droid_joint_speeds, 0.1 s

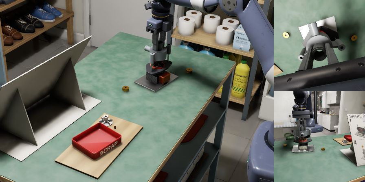R joints 27 55 42 0 83 -7, 606 -279 160, 0 0 -100, -34 -94 0, 31. Torso joints 527. Camera 159 1270 969, 27 -80 -54, -94 -34 3

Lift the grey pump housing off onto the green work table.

[-0.02, -0.13, -0.14, 0.00, 0.27, -0.06, 1.00, 0.000]
